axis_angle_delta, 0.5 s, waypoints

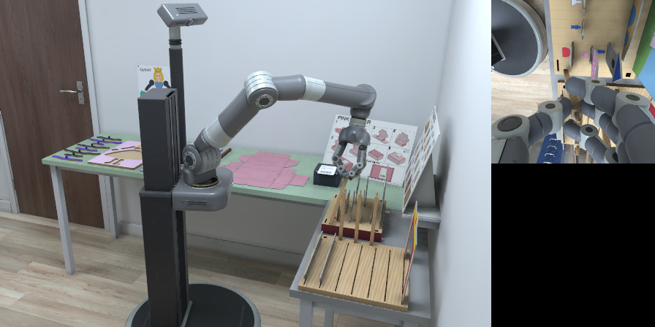R 610 -23 235, -15 -19 -97, 96 -28 -9, 6, tips 0 -12 175, 30 -1 174, 0 17 180, -30 -2 174. Base. Camera 380 -1638 858, -9 93 -35, 100 9 0

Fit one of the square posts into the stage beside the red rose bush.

position: -1.1 -0.7 0.0; rotation: 0.45 -0.88 0.13 5.6; gripper: 0.0; thumb: 0.0 1.2 -0.5; index: 0.0 -0.1 0.0; middle: 0.0 -2.7 -1.2; ring: 0.0 0.1 0.0
base: 0.0 0.0 0.0
